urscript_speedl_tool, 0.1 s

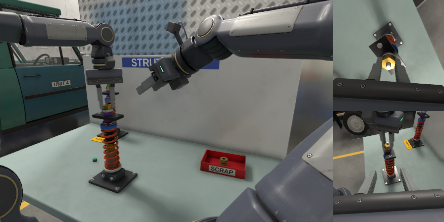R -49 84 540, -68 53 51, 60 0 80, 52. L -205 160 658, 0 100 0, -91 0 -42, 26. Base. Camera 455, 0 27 96, 100 1 0

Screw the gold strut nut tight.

speedl(in_tool([0.000, 0.000, 0.000, 0.00, 0.00, 0.00]), a=5) # right
rq_move(135) # right
speedl(in_tool([0.000, 0.000, 0.000, -0.01, 0.00, 0.33]), a=5) # left
rq_move(167) # left
set_base([0.000, 0.000, 0.00])
